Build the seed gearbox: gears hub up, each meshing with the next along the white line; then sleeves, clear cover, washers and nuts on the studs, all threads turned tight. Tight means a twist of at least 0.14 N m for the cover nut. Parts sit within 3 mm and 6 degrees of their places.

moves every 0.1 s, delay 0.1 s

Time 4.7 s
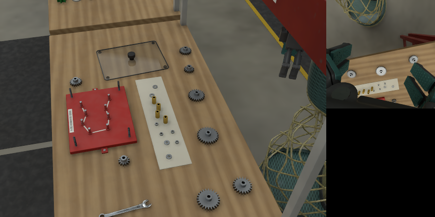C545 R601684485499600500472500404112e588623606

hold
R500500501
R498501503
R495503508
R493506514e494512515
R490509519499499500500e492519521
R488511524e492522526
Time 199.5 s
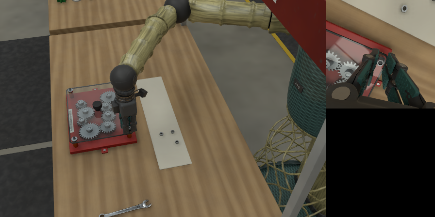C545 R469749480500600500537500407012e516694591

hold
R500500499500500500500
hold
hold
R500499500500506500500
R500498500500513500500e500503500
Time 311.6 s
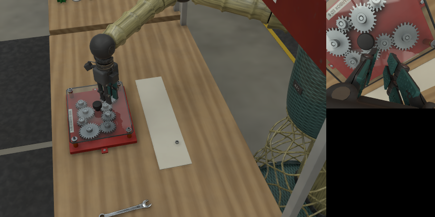C545 R451741510499600501557500582024e522679608

R547499473499471499500
R548500474500471499500
R548500473500471499500
R548500473500471499500
R547500473500472499500e496503489
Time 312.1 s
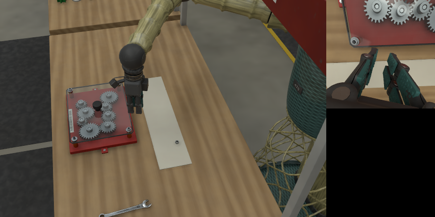C545 R475741498499600501510499599024e522679608

R547500473499472499500
R547501473499471499500
R546506474500471499500
R544514475500474499500
R533526481500480499500e494516485
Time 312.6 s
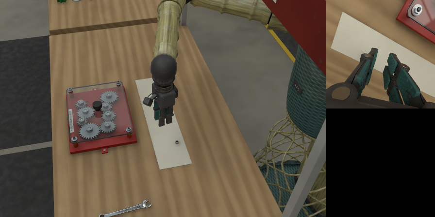C545 R503742482499600500452499588024e520679601

R522533488500487499500
R511528494500493499500
R504518498
R501508499499500500500
hold
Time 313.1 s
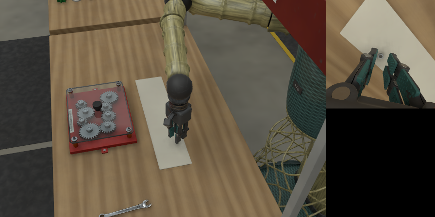C545 R514756476499600501434499575024e517686595

hold
hold
R500503500500502500500
R500506500500504500500
R500512500500506500500
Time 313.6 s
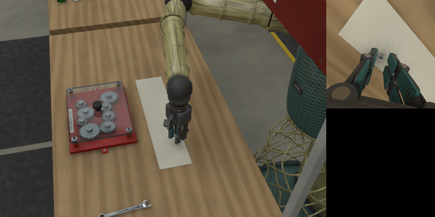C545 R514757476499600500436500577024e517687596

R500515499500508500500
R500513499500506500500
R500508500
R500504500
hold
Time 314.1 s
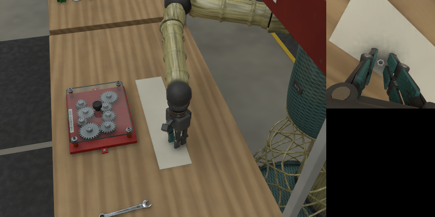C545 R514763476500600500443500582024e517689595

hold
R500500500500500500483
hold
hold
hold
hold
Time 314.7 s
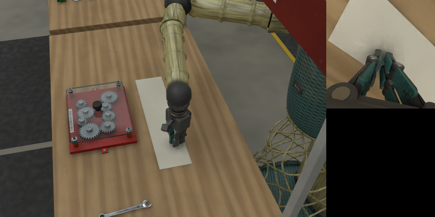C545 R514764476500600500443500582008e517690595

hold
R501500500500500500497
hold
hold
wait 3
R500493499e500500500
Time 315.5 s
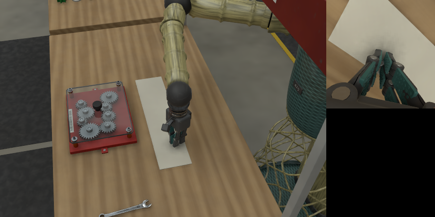C545 R514764476500600500443500582008e517690595

R499484499e500496499
R496472500500496500500e501487502
R490463500500491500500e501482500
R476463498500480500500e501483499
R463469497500468500500e500487496
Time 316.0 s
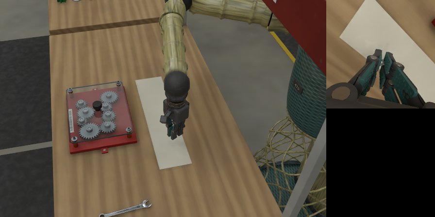C545 R510750476500600500434500575008e518685596

R457483496500463500500e498498491
R454492496500462501500
R455500497500461501500
R455501497499461501500
R454501497499461501500
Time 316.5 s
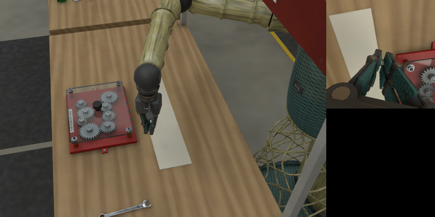C545 R486743474500600500401500514008e517682591

R454501497500461501500e496507482
R455501496500461501500
R455501496499461501500
R454501497499461501500
R455501496499462501500
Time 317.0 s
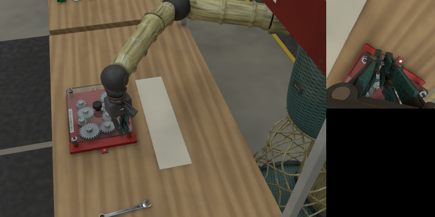C545 R461743472501600499418500443008e515685582

R456501496500462502500
R457501497500463502500
R458501497499464502500
R458502496499464501500
R458503496500465501500
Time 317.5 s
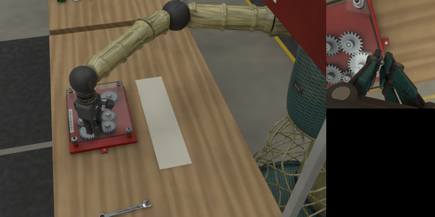C545 R440743471501600499468500405008e513686566

R460503496500466502500
R469504497500473502500
R480505498500483502500
R489505499500491502500
hold
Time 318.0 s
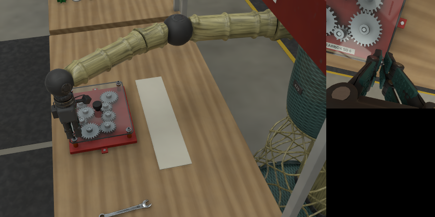C545 R421745470502600500521499402008e515689545

hold
hold
R500500500
R500502500
R500503501
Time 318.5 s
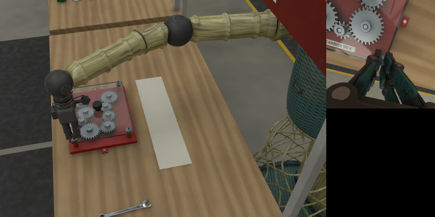C545 R420745469501600500524500403008e515689544

R500504501
R500504500
R500504500
R500504500
R500504500
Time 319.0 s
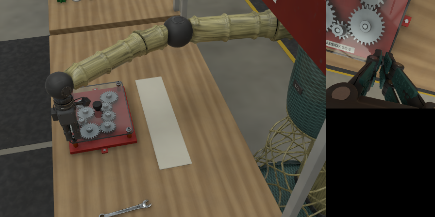C545 R420748470501600500524500403008e515690544

R500503500
hold
hold
R500504500500506500500
R500505499500513500500
R500505499500521500500
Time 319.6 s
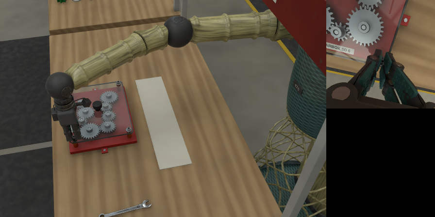C545 R420748470500600499518499402008e515691544

R500505499500529500500
R500505500501538500500
R500505500501545500500
R500505500500549500500
R500505499500550499500e499506499
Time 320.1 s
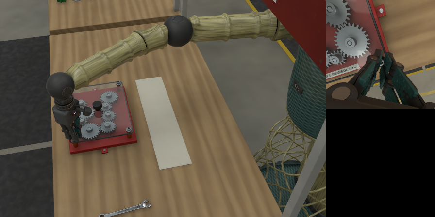C545 R420748470500600500461500408008e515690545

R500505499501550499500
R500505499501549500500
R500505499500549500500
R500505500500549499500
R500505500501550499500
